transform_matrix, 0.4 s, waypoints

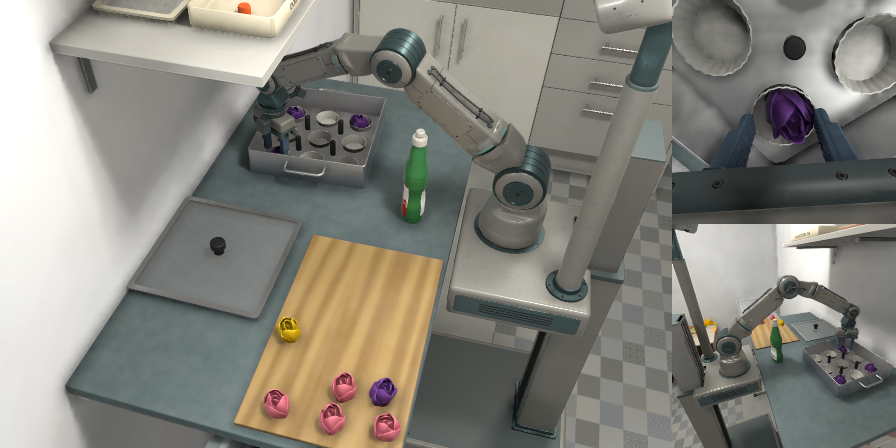R 678 -101 1020, 1 -1 -100, -86 51 -1, 56. Base. Camera 157 1192 2118, 19 -68 -70, -96 -26 0
matrix: -0.507 -0.862 0.009 0.678 -0.862 0.507 -0.007 -0.101 0.001 -0.011 -1.000 1.020; gripper: 0.056
base: 0.000 0.000 0.000

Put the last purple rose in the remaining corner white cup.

matrix: -0.502 -0.865 0.009 0.673 -0.865 0.502 -0.002 -0.094 -0.003 -0.009 -1.000 1.063
base: 0.000 0.000 0.001
